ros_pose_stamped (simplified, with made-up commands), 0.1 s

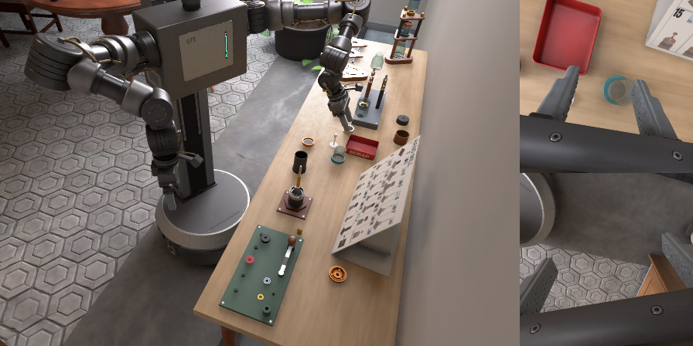R 458 -358 961, 0 0 -100, 83 -56 0, 110. L 509 391 895, 43 25 -87, 50 -86 0, 55. Base. Camera 1163 -644 1764, -53 47 -70, 64 77 3
right_pose: {position: {x: 0.4580, y: -0.3577, z: 0.9610}, orientation: {x: 0.883, y: 0.469, z: 0.001, w: 0.000}}
right_gripper: {position: 0.1100}
left_pose: {position: {x: 0.5089, y: 0.3909, z: 0.8950}, orientation: {x: -0.933, y: -0.252, z: -0.248, w: 0.067}}
left_gripper: {position: 0.0554}
base: {forward: 0.0000, left: 0.0000, turn_left: 0.000}

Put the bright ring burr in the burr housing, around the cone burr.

right_pose: {position: {x: 0.4580, y: -0.3576, z: 0.9613}, orientation: {x: 0.883, y: 0.469, z: 0.001, w: 0.001}}
left_pose: {position: {x: 0.4844, y: 0.4503, z: 0.8710}, orientation: {x: -0.909, y: -0.328, z: -0.242, w: 0.088}}
